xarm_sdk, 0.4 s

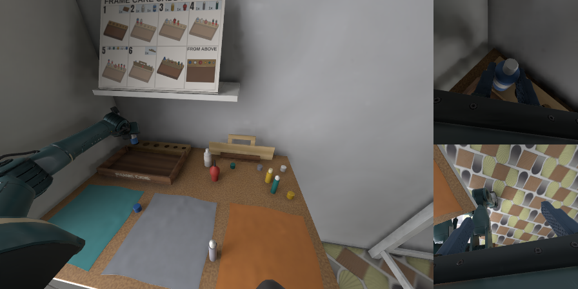R 255 -352 180, 0 1 -100, 0 -100 -1, 110. L 607 655 106, 60 47 -64, 61 -79 0, 33. Base. Head 18 33. Camera 114 27 472, 80 26 -55, 31 -95 0
right.set_servo_cartesian([255.2, -351.9, 180.3, -179.6, 0.1, -0.1])
right.set_gripper_position(850)
left.set_servo_cartesian([607.2, 655.0, 106.3, -179.9, -50.1, 37.8])
left.set_gripper_position(251)
base.move(0.0, 0.0, 0.0)
head.move(18.0, 33.1)

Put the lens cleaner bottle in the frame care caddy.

left.set_servo_cartesian([621.4, 666.6, 95.4, -179.1, -50.3, 37.3])
left.set_gripper_position(207)
